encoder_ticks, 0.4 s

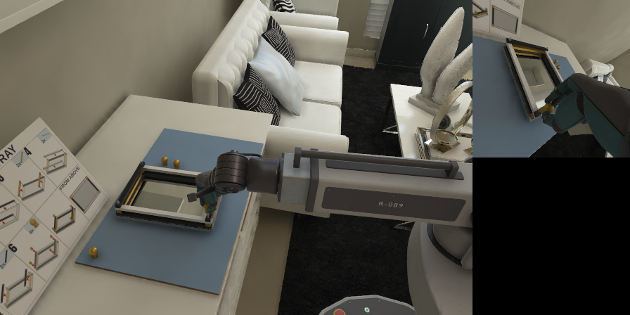R joints -9 88 37 -32 -70 63, 628 38 110, 0 -2 -100, 67 -74 2, 15, tips 15 33 122, 23 63 123, 7 63 123, -8 29 66, -17 31 58. Torso joints 614. Base. Camera 365 696 839, 22 -75 -63, -96 -29 2
1942,3053,37,1685,1250,2765,15,15,33,122,23,63,123,7,63,123,-8,29,66,-17,31,58,614,0,0,2048

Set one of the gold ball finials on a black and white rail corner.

1947,3050,37,1682,1253,2765,0,16,39,119,23,60,122,6,58,121,-8,29,65,-17,31,59,614,0,0,2048
